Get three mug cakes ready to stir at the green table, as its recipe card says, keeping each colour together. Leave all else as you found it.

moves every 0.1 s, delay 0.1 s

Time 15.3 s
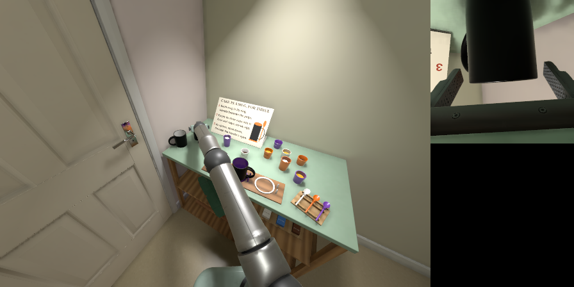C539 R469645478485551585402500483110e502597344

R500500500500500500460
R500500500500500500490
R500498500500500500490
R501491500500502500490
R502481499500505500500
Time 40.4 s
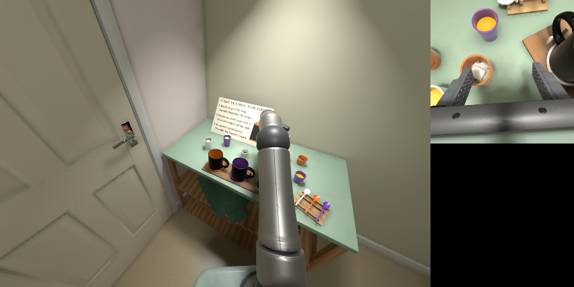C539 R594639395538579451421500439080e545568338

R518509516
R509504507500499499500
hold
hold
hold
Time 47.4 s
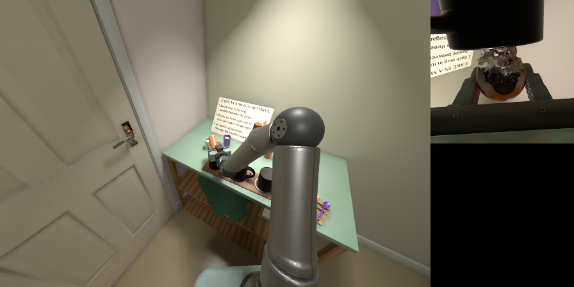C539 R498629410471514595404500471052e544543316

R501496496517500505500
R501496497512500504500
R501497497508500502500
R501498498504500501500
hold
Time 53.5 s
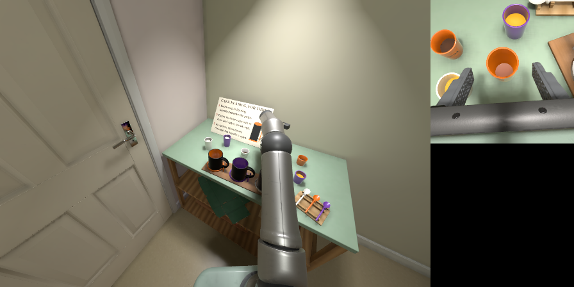C539 R598639403548576456433500426079e551577342

R460490514498481498500
R454496516498481498500
R452499517499481498500
R450499517500481499500
R449500517500481499500
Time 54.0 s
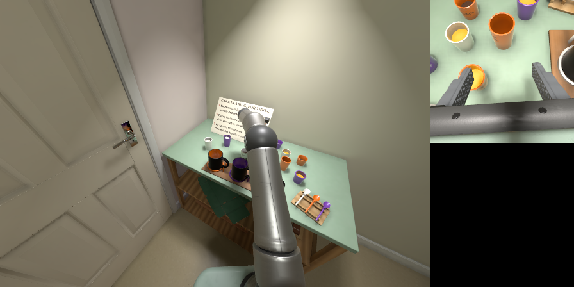C539 R574635411564573475464500407079e535568339

R449500518499481498500
R449501518499481498500
R449501518500481498500
R449500518501481498500
R448501518500481498500
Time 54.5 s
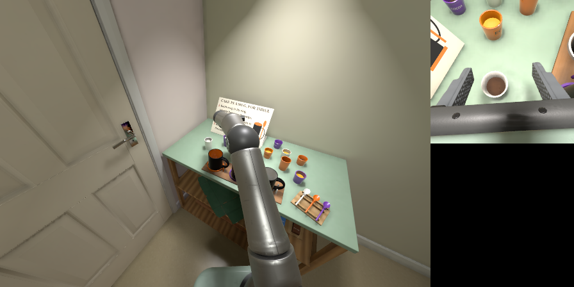C539 R546634421571570500500500400079e521567336

R448501518500481498500
R448500518501481499500
R448500518501481499500
R448501518501481498500
R447501518501480498500
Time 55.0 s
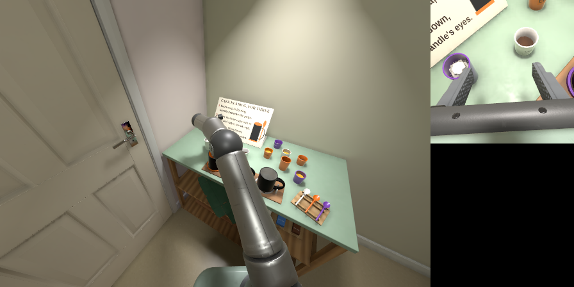C539 R517635431568568526536500407079e509569334

R449502517501481498500
R451505517501481499500
R456509515501481499500
R463512512502482499500
R475515509501486499500
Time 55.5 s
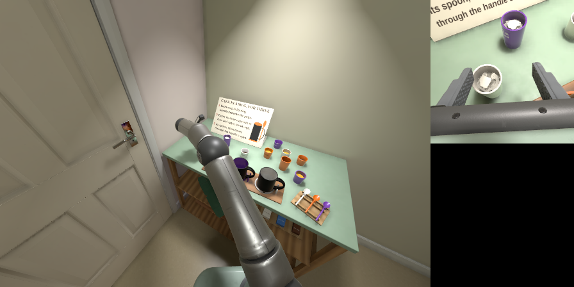C539 R490638439557565550567500425079e499575333

R487514505501491499500
R496508502501495500500
hold
hold
hold
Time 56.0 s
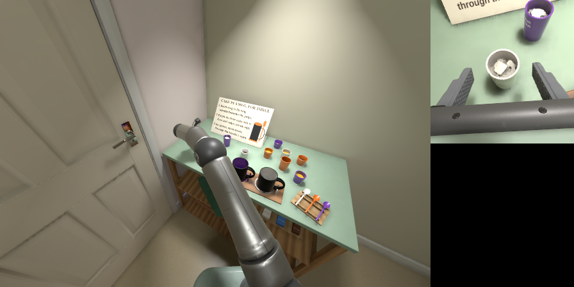C539 R485642441550564558575500434079e497576332

R503507503
R507515507500501500500
R512524512
R514529515
R511524512
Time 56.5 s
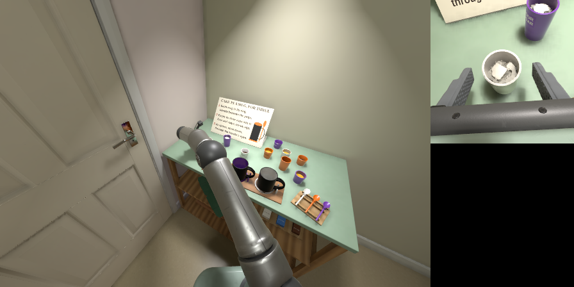C539 R489650445551564557575500433079e497580335

R505515507
R502505503
hold
hold
R500500500500500500460
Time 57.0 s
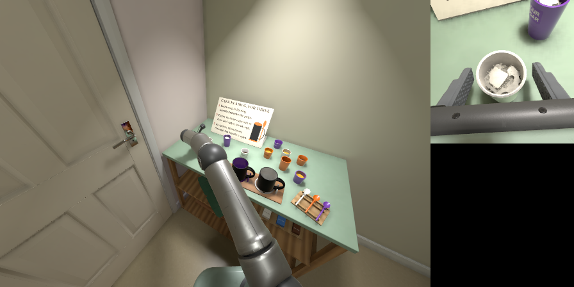C539 R491656448551564557575500434079e498586338

R500500500500500500460
R500500500500500500460
hold
R500500500500500500460
R500500500500500500460
R500500500500500500490
R500500500500500500490
R500495500500500500490
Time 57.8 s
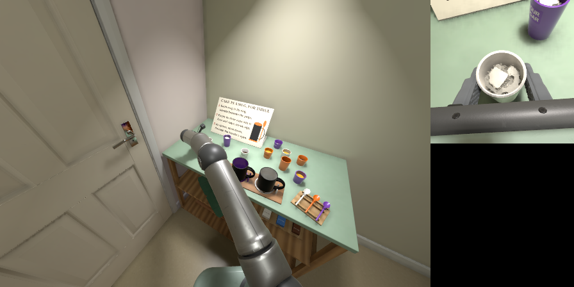C539 R491656448551564557575500434052e498586338

R500487499
R502474497500503500500
R506462494499507501500
R511456488499509501500
R517457479498510502500
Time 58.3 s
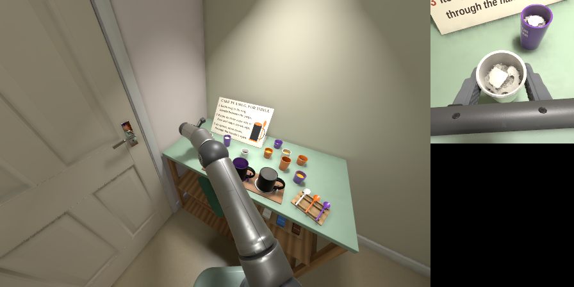C539 R493643446554565553570500429052e499582337

R523463471497511503500
R529471465496511504500
R532480460496510505500
R534488458496510506500
R534493457496510506500
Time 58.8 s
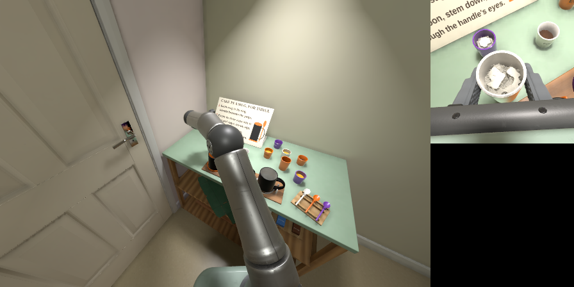C539 R507627428558572539555501417052e507561327

R534496457495509506500
R535496457495509508500
R535496457496509509500
R534496457496509509500
R533497457495509510500
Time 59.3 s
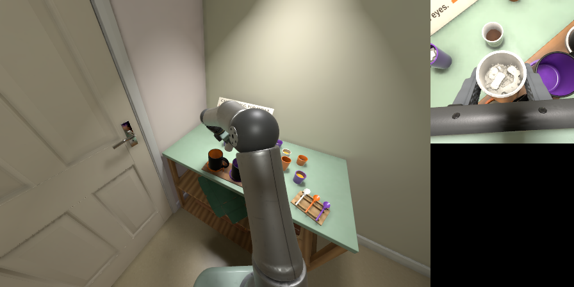C539 R526624405552582524541501409052e521543313

R533497457495508511500
R533496457495508512500
R532497458496509513500
R531500459496509514500
R528504461496509515500
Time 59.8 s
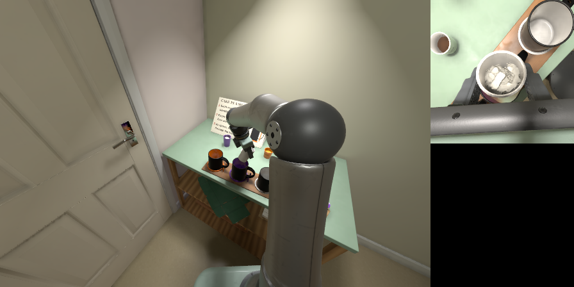C539 R544623381535593510525501403052e533531296

R523510466496509516500
R518517474497508516500
R512523481498508515500
R507523488498507513500
R502519494499504509500
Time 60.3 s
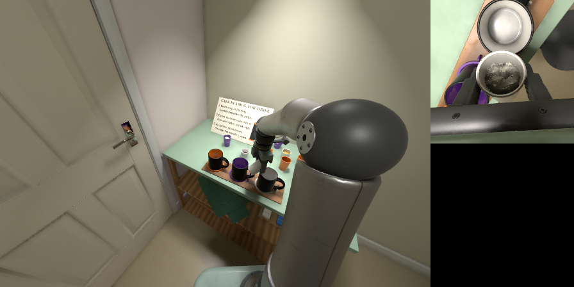C539 R554631366507600501509500400052e541528287

R500512498500502505500
R500505499500501502500
hold
hold
hold
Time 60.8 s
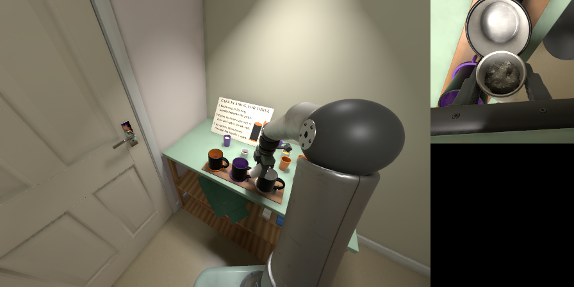C539 R555636365500600500506500400052e544529289

hold
R499499500500500503500
R499499500499500507500
R500498500499500512500
R499498500499500515500
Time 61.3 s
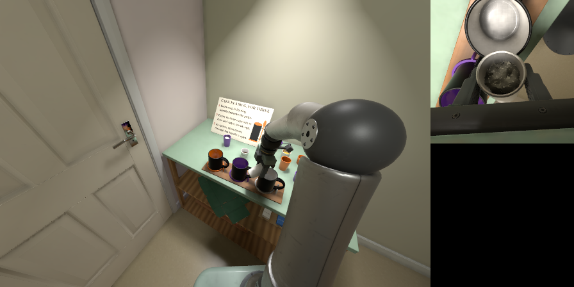C539 R554636365493600499506500400052e545529290

R500498500499500517500
R500498501499500519500
R500498500499500519500
R500498500499500519500
R500498500499500519500
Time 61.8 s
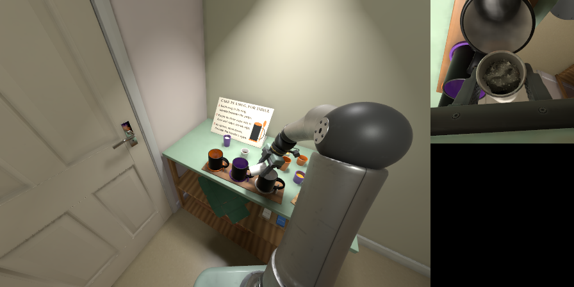C539 R554635365461592497506500400052e553531294

R502498500499500519500
R502498500499500519500
R502497500499500518500
R502496500499500518500
R503495500499500519500
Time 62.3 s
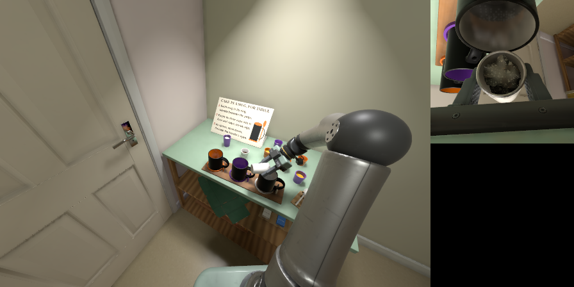C539 R555633365431573496506500400052e564537300

R503495500499500519500
R503495500499500519500
R503496500498500519500
R505496500498500519500
R505496500499500519500
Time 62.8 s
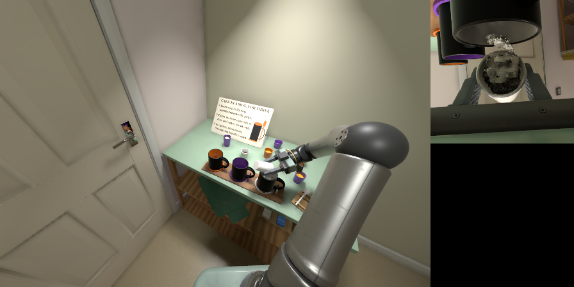C539 R557631366410543494506500400052e577546306

R504496500499500518500
R504497500499500518500
R505498501499500517500
R504498501499500513500
R502499500499500508500e513511499
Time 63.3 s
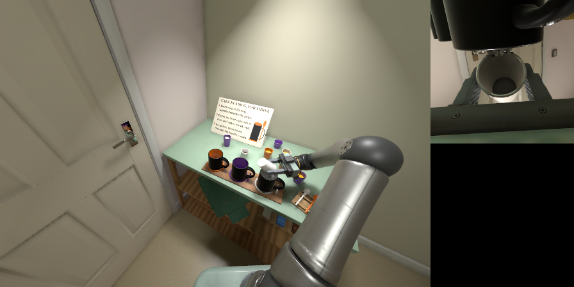C539 R560629366401512493507500400052e589558311

hold
hold
hold
hold
hold
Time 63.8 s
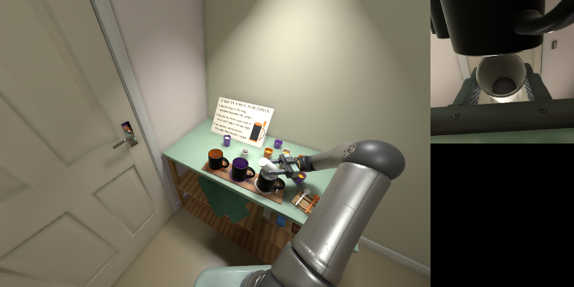C539 R560629366400507494506500400052e592561311

R499499500501500497500
R498499500501500494500
R496499500501500489500
R496500500501500484500
R495500499501500481500
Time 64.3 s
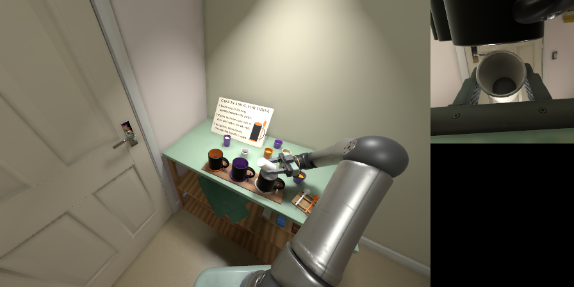C539 R559629366402520494506500400052e589557309

R495500499501500480500
R495499500501500480500
R496500500501500481500
R497501500501500481500
R497501500501500481500
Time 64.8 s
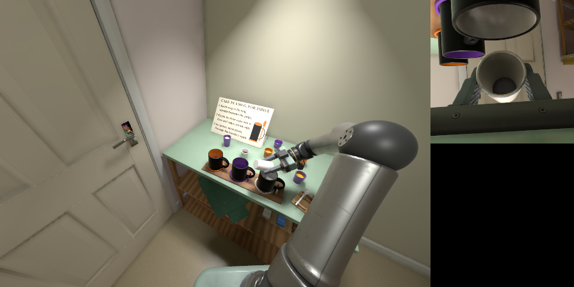C539 R556629366416554495506500400052e576544304

R495500501501500481500
R494500504501499481500
R487498514501497481500
R479496524502494482500
R473495531502492483500
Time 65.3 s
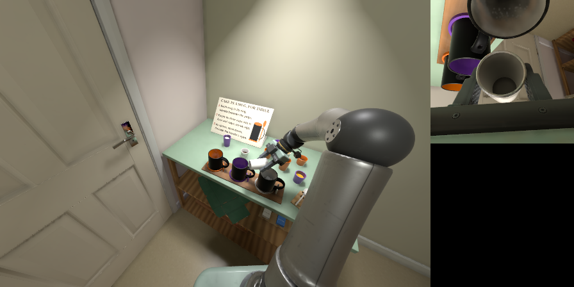C539 R551629370441581494509500400052e563536299

R471495535503492483500
R469496537503491483500
R469497537504491483500
R470499538505492483500
R470499538505492484500
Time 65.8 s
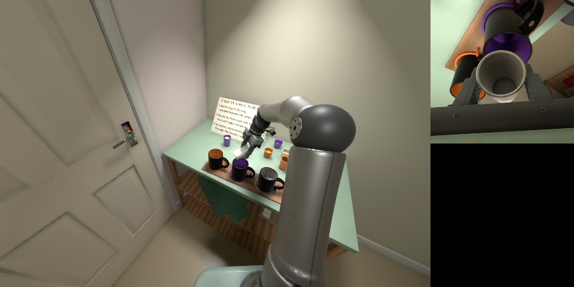C539 R535627389472596492526500403052e550538308

R470500538505491484500
R470501538506491484500
R469501539507492484500
R470502539508492484500
R469502539508491484500
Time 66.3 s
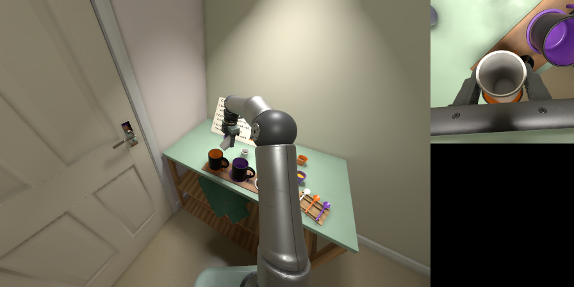C539 R518627411503600501541500409052e535548322

R470501540508491485500
R471503539509491485500
R473506537509491485500
R475509534510491485500
R478514531510491486500
